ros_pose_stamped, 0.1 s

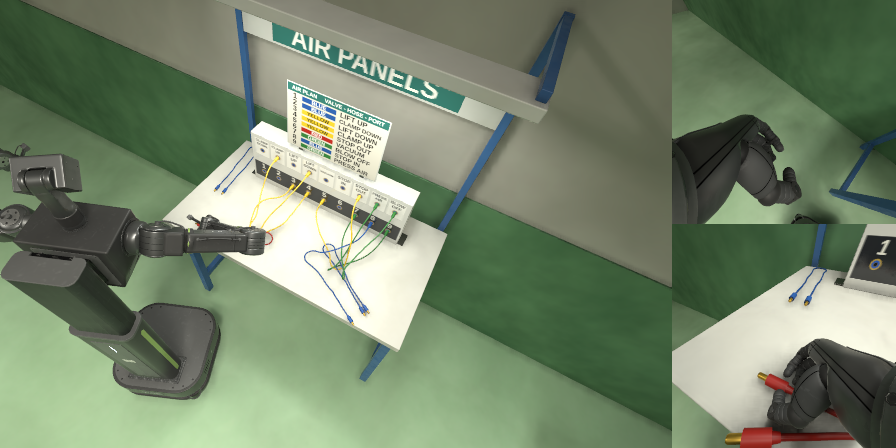R 398 -171 802, -1 58 -81, 95 -25 -19, 10, tips 14 23 91, 14 56 91, 5 37 62, -8 34 56, -18 33 50. L 392 375 1045, 10 -62 -78, -65 -64 42, 14, tips 14 -21 90, 14 -58 91, 5 -37 62, -8 -34 56, -18 -33 50. Base. Camera -503 -733 2212, 58 -3 -81, 9 -99 10
right_pose: {position: {x: 0.3983, y: -0.1709, z: 0.8019}, orientation: {x: -0.770, y: -0.560, z: -0.175, w: 0.251}}
right_gripper: {position: 0.0100}
right_thumb: {thumb_x: 0.0142, thumb_y: 0.0234, thumb_z: 0.0908}
right_index: {index_x: 0.0144, index_y: 0.0555, index_z: 0.0914}
right_middle: {middle_x: 0.0048, middle_y: 0.0366, middle_z: 0.0619}
right_ring: {ring_x: -0.0083, ring_y: 0.0336, ring_z: 0.0557}
right_little: {little_x: -0.0181, little_y: 0.0332, little_z: 0.0496}
left_pose: {position: {x: 0.3924, y: 0.3748, z: 1.0454}, orientation: {x: 0.891, y: -0.312, z: 0.157, w: 0.291}}
left_gripper: {position: 0.0138}
left_thumb: {thumb_x: 0.0138, thumb_y: -0.0210, thumb_z: 0.0902}
left_index: {index_x: 0.0141, index_y: -0.0580, index_z: 0.0912}
left_middle: {middle_x: 0.0053, middle_y: -0.0367, middle_z: 0.0622}
left_ring: {ring_x: -0.0083, ring_y: -0.0338, ring_z: 0.0557}
left_little: {little_x: -0.0183, little_y: -0.0333, little_z: 0.0497}
base: {forward: 0.0000, left: 0.0000, turn_left: 0.000}

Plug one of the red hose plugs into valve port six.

right_pose: {position: {x: 0.3976, y: -0.1711, z: 0.7999}, orientation: {x: -0.771, y: -0.558, z: -0.174, w: 0.253}}
right_gripper: {position: 0.0053}
right_thumb: {thumb_x: 0.0141, thumb_y: 0.0262, thumb_z: 0.0908}
right_index: {index_x: 0.0144, index_y: 0.0505, index_z: 0.0914}
right_middle: {middle_x: 0.0047, middle_y: 0.0367, middle_z: 0.0621}
right_ring: {ring_x: -0.0082, ring_y: 0.0340, ring_z: 0.0554}
right_little: {little_x: -0.0181, little_y: 0.0331, little_z: 0.0492}
left_pose: {position: {x: 0.3926, y: 0.3747, z: 1.0455}, orientation: {x: 0.891, y: -0.312, z: 0.156, w: 0.291}}
left_gripper: {position: 0.0140}
left_thumb: {thumb_x: 0.0139, thumb_y: -0.0203, thumb_z: 0.0908}
left_index: {index_x: 0.0143, index_y: -0.0586, index_z: 0.0915}
left_middle: {middle_x: 0.0051, middle_y: -0.0367, middle_z: 0.0619}
left_ring: {ring_x: -0.0084, ring_y: -0.0343, ring_z: 0.0555}
left_little: {little_x: -0.0182, little_y: -0.0333, little_z: 0.0497}
